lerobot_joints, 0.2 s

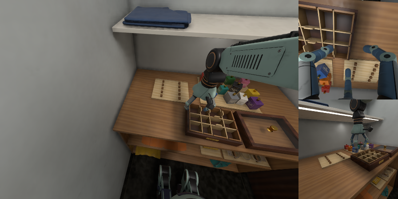R joints -6 0 107 -3 60 -56, 405 31 142, 3 -2 -100, 45 89 -1, 85, tips 0 -50 147, 44 25 147, -44 25 147. Torso joints 122. Base. Camera 64 222 565, 62 10 -78, 16 -99 0
{"j1.pos": -5.6, "j2.pos": -0.5, "j3.pos": 107.2, "j4.pos": -3.1, "j5.pos": 59.5, "j6.pos": -56.1, "grip.pos": 60, "thumb_x.pos": 0.0, "thumb_y.pos": -50.1, "thumb_z.pos": 146.9, "index_x.pos": 43.8, "index_y.pos": 25.1, "index_z.pos": 146.5, "middle_x.pos": -44.0, "middle_y.pos": 24.6, "middle_z.pos": 146.9, "t1.pos": 121.7, "forward.pos": 0.0, "left.pos": 0.0, "turn_left.pos": 0.0}

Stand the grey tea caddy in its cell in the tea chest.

{"j1.pos": -7.8, "j2.pos": 1.5, "j3.pos": 104.6, "j4.pos": -3.3, "j5.pos": 60.6, "j6.pos": -44.4, "grip.pos": 59, "thumb_x.pos": 0.0, "thumb_y.pos": -50.3, "thumb_z.pos": 146.6, "index_x.pos": 43.6, "index_y.pos": 24.9, "index_z.pos": 146.6, "middle_x.pos": -43.9, "middle_y.pos": 24.1, "middle_z.pos": 146.9, "t1.pos": 121.7, "forward.pos": -0.1, "left.pos": -0.2, "turn_left.pos": 0.0}
